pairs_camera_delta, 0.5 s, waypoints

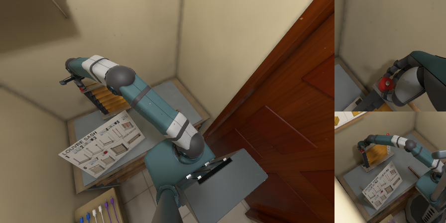R -556 -153 732, -12 60 79, -71 -61 36, 20, tips 10 31 123, 24 67 126, 3 64 124. Base. Camera 1695, 0 -51 -86

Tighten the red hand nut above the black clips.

position x=-2 y=+0 z=-1 rotation rx=+3.9 ry=-0.8 rz=-8.4 grip=+26 thumb thumb_x=+4 thumb_y=-14 thumb_z=+1 index index_x=-2 index_y=+11 index_z=-1 middle middle_x=+1 middle_y=+11 middle_z=+1 | base forward=+0 left=+0 turn_left=+0.0
